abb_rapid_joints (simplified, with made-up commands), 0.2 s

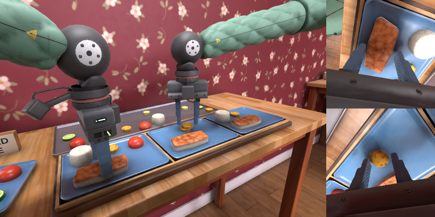R joints 121 49 -115 128 -75 78 -72, 588 -168 916, -1 0 -100, -57 -82 1, 40. L joints 128 40 -120 135 -72 68 -3, 522 100 912, 0 0 -100, 100 5 0, 55. Torso joints 494. Camera 194 133 1115, 83 -46 -31, -50 -87 -5
T_ROB_R: MoveAbsJ [121.0,48.6,-114.7,128.3,-74.6,77.6,-71.9], v10, fine, tool0;
T_ROB_R: g_MoveTo 40.1;
T_ROB_L: MoveAbsJ [128.1,39.5,-119.9,134.6,-71.7,68.3,-2.9], v10, fine, tool0;
T_ROB_L: g_MoveTo 55.4;
Set_torso [494.2];

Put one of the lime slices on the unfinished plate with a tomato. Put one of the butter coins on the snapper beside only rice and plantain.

T_ROB_R: MoveAbsJ [122.6,48.1,-113.6,126.3,-72.0,79.2,-73.4], v200, fine, tool0;
T_ROB_L: MoveAbsJ [129.5,40.4,-118.3,132.9,-68.6,70.7,-5.5], v200, fine, tool0;
T_ROB_L: g_MoveTo 50.4;
